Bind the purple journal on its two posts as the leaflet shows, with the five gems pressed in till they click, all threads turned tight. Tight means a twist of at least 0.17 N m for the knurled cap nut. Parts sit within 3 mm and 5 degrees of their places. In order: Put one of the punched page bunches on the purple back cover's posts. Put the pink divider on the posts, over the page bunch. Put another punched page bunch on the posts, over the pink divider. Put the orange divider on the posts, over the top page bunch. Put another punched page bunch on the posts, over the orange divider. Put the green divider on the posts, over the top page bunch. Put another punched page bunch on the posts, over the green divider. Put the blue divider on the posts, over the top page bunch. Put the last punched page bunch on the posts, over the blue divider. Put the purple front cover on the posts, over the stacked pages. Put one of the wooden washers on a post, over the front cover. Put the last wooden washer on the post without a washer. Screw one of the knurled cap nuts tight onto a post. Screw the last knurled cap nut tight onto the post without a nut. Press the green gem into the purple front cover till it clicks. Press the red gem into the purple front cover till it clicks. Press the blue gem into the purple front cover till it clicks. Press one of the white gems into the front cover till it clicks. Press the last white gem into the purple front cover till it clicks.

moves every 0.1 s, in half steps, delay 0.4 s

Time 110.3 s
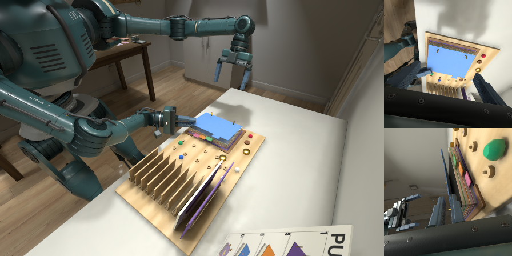C539 R501613402600508496491599488012e432575338 L535583424477593470579500439110e483541478

R508390486484498510500e538432462
R510386472480492510500e534422444
R508400446476482506500e520414412
R506420416472472502500e498404378
R506438396470466498500e470396356
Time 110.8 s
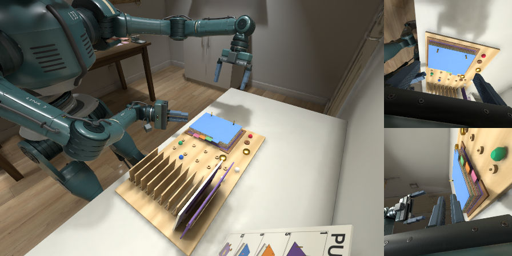C539 R494603402599511495488598484012e434571333 L534583424477593470579500439110e483541478

R504450388470462496500e442392356
R500460388470462496500e418392362
R498466392472462496500
R500472396474462496500
R498480402474464496500
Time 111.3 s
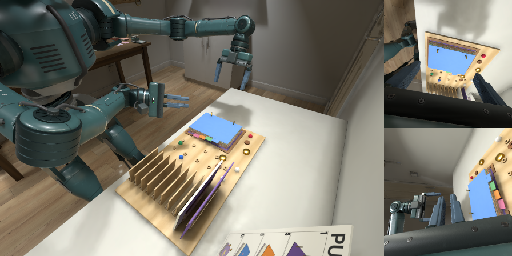C539 R495578384598516512490590458012e436546306 L535583424477593470579500439110e483541478

R494488408474466496500
R492492416476468498500
R494498426480470498500
R494504440482476498500
R494508444484480500500
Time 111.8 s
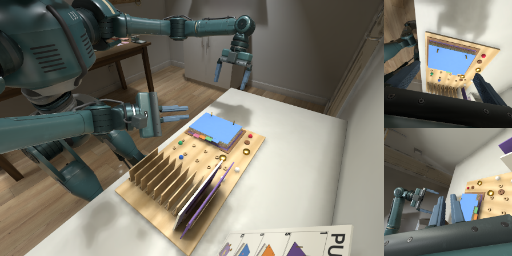C539 R495569354589519541514575435012e409525276 L534583424477593470579500439110e483541478

R494508436482476498500e450574496
R492510420478472496500e462552500
R488506410476466494500
R486512398472462496500
R486522394470460496500
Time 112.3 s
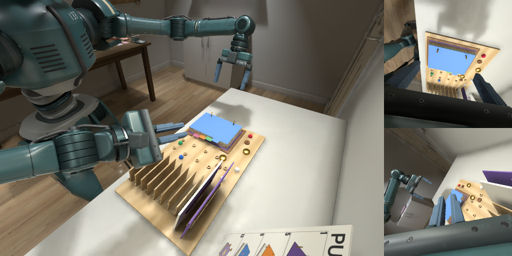C539 R493568334577528557532560427012e387536267 L535583424477593470579500439110e483541478

R486536398470460496500
R484548406472462496500
R484554414474466496500
R488546436480474498500
R494530460486484500500
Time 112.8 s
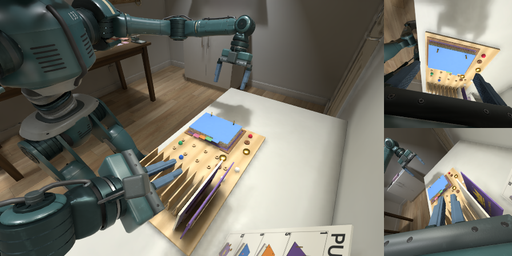C539 R490573307558541570557540429012e383544268 L534583424477593470579500439110e483541478

R498516480492492500500
hold
R500502500
hold
hold
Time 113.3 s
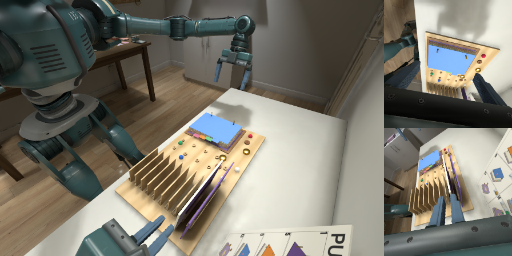C539 R486584287540554574576526440012e393546271 L535583424477593470579500439110e483541478

R502502504
R504506508
R508512516
R512518524498500498500
R516522530
R516522532500500498500e512504504
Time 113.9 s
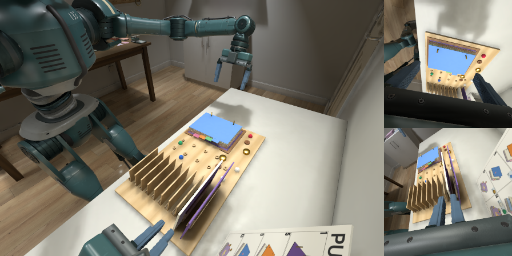C539 R486585286539555574577525441012e394546271 L535583424477593470579500439110e483541478

R516524532
R516522532
R516524532
R516522528
R512518522
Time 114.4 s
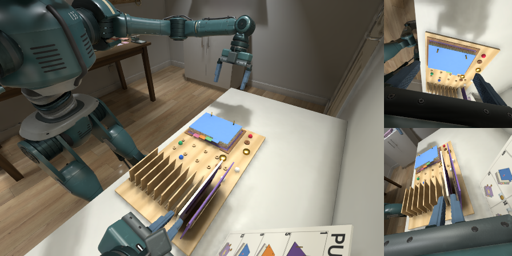C539 R490591294539555573577523441012e396548272 L535583424477593470579500439110e483541478

R508512514
R504506508
hold
hold
R500500500500500500488
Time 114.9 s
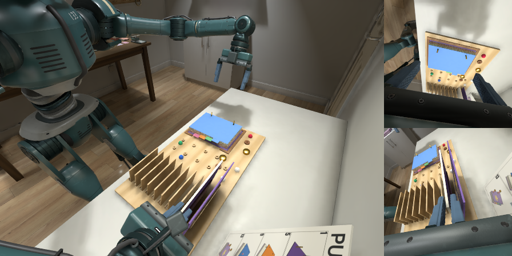C539 R494596301539555573577523441012e399551274 L535583424477593470579500439110e483541478

hold
hold
hold
hold
hold
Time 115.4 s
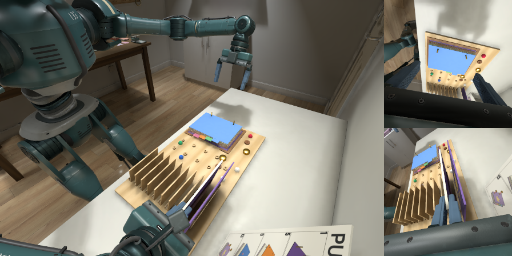C539 R494597302539555573577523441005e400551275 L535583424477593470579500439110e483541478

R502490498
R504478500
R510460502
R520446510
R540442534
R560448562
R570454576
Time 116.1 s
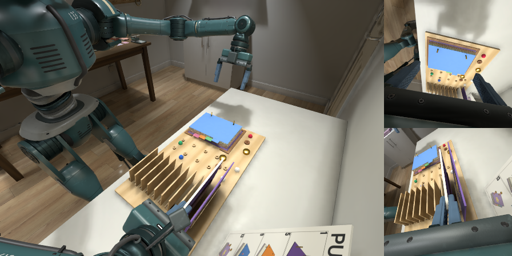C539 R494595302539556573577523441004e400550274 L535583424477593470579500439110e483541478

R572456578
R574454578
R572456580
R568460584502504500500
R560464588506510500500
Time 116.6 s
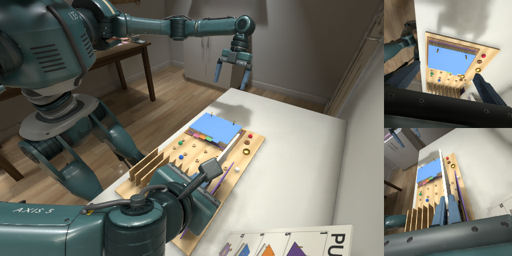C539 R507581314539556573577524441004e410545278 L535583424477593470579500439110e483541478

R530482584514526500500e502496502
R496502578522540502500
R476512568526544504500
R472516562526542504500
R476514554522536502500
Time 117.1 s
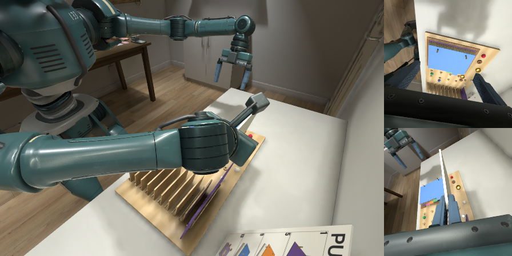C539 R526569337541554573575525439004e428540292 L535583424477593470579500439110e483541478

R478510546518528502500
R482506542516520504500
R486506526514516504500
R488506514510518502500
R488508516510522502500e528424556
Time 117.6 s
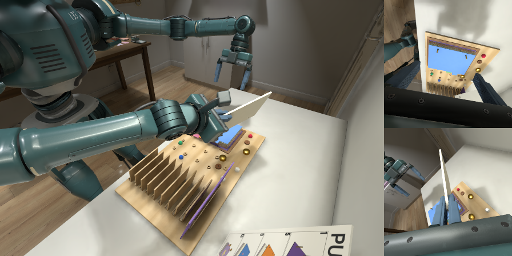C539 R522572356567541562547541422004e421536285 L535583424477593470579500439110e483541478

R488508526512526502500e528456554
R484512538516530502500e530476554
R478514548520538502500e534498554
R472518558524544504500e536528546
R466522570528550504500e542564548
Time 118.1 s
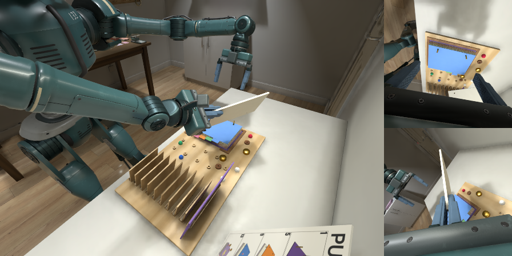C539 R518573364577535554532552421004e429509296 L535583424477593470579500439110e483541478

R462526574530554504500e546580564
R462526574532554504500e544582586
R464528572534552502500e536586592
R468540562536544496500e522594590
R476550552536534490500e504610564
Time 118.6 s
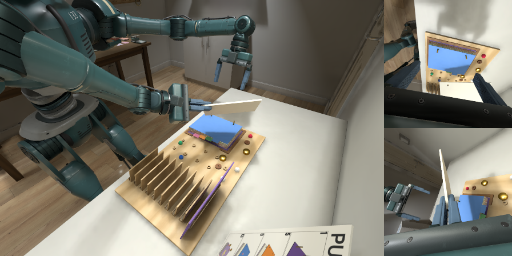C539 R512577379592529528501569427004e439513311 L534583424477593470579500439110e483541478

R488558538536520484500e486626534
R496564524534510480500e472622514
R500566514532504478500e464610508
R502562510528500478500e460596506
R504546506520498484500e466570504
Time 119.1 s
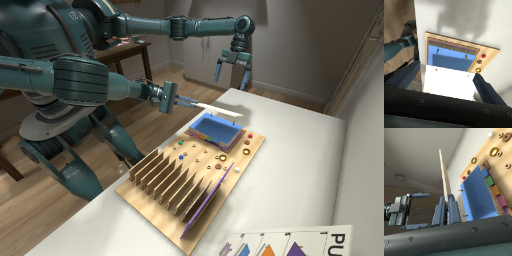C539 R502588397597526495474588460004e447539334 L535583424477593470579500439110e483541478

R502530502512498490500e476542502
R502514500e488520500
Re496506500
hold
hold
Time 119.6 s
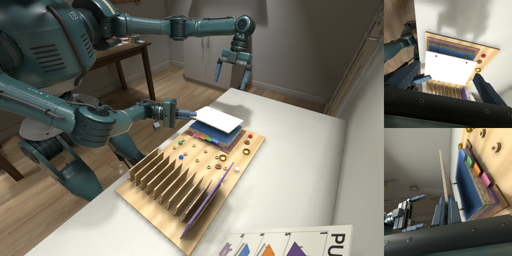C539 R502605401599510494490599488004e437567337 L535583424477593470579500439110e483541478

R500500500500500498500
R500502500
R500506502502500498500
R500508502
R500508502
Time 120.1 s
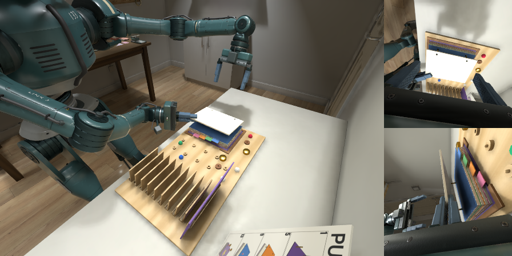C539 R503607401600508495491599490004e436569337 L535583424477593470579500439110e483541478

R500510500
R498512500498500500500
R498512500496500502500e494512500
R500510502e490514498
R502506500498500502500e492512498
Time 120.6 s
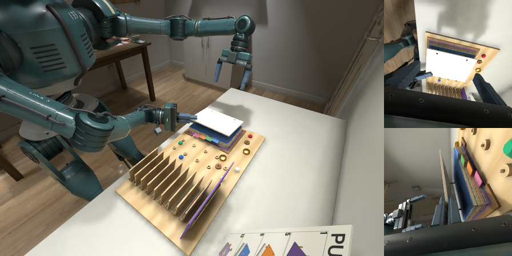C539 R503608401600507495493599490004e435571338 L535583424477593470579500439110e483541478

R500504500e494506498
hold
hold
hold
R500500500498500500510
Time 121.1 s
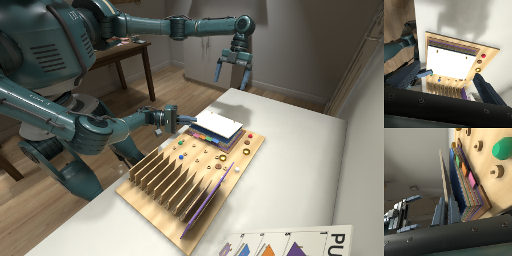C539 R503611401599509495491599488004e433573338 L535583424477593470579500439110e483541478

R500498500500500500508
R500498500
R500500500500500498500
R498500500
R492500500
R482500500
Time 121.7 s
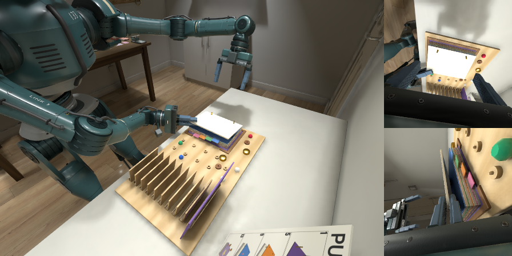C539 R503611401599509495490599488013e433574338 L535583424477593470579500439110e483541478

R470500502
R464494502500500502500
R464486500498500502500
R476456500494500504500
R496414498488500508500e528454474
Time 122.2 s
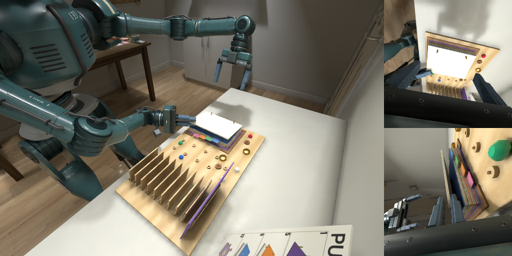C539 R501611401600508495491599488012e433574338 L535583424477593470579500439110e483541478

R508390482482496510500e538430456
R510386462478488510500e532416430
R510404434474478506500
R510426408470470500500
R508446390470464496500
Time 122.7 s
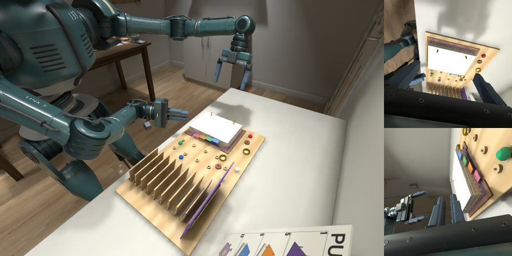C539 R494601401599512495487598483012e435570333 L534583424477593470579500439110e483541478

R506456384470462496500e432392354
R504460384472462496500e412394372
R502466390474462496500e396410392 Le500500500
R502474396474464496500
R500482402474466496500
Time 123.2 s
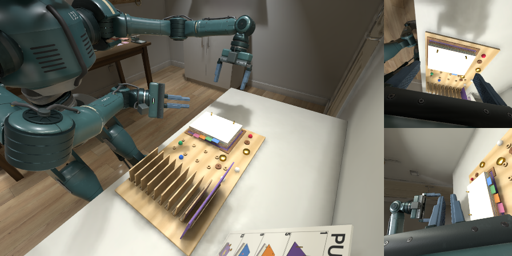C539 R496577381598516513491589456012e435545303 L535583424477593470579500439110e483541478

R500490408476466498500
R498494414478466498500
R496500426480472498500
R496506438482478498500
R498506446484482498500
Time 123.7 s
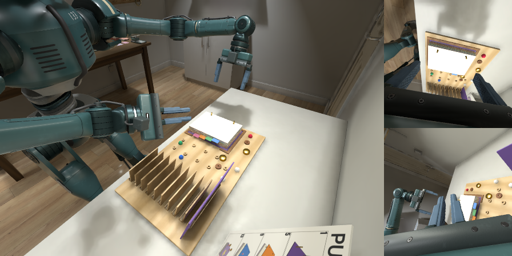C539 R497568351589519541515574434012e407524275 L535583424477593470579500439110e483541478

R498508434482478498500
R498506416478470496500
R496508400476464496500e498520504
R494510394472462496500
R492518392470460494500
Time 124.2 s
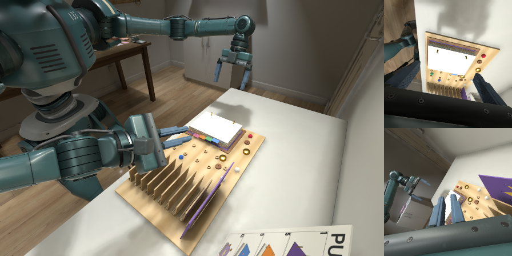C539 R496569331577528557532560427012e386539268 L535583424477593470579500439110e483541478

R490532392470460496500
R490540398472464496500
R490546408474468496500
R490538432480476498500
R494524460486484500500
